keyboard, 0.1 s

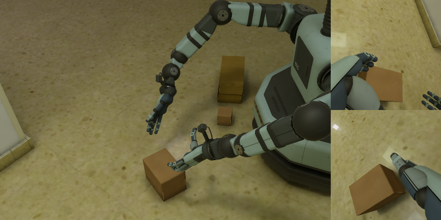R -79 962 1014, 26 29 -92, -71 71 2, 25, tips 47 87 62, 22 121 81, 3 129 85, -15 119 85. L -24 922 861, -45 26 85, 61 -61 51, 81, tips 13 31 89, 18 -110 89, 4 -110 91, -10 -111 88. Camera 1176, -5 66 75, 100 8 0

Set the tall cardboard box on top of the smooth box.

R> a4 s7 x1 L> d3 f7 s1 i3 q1 l1
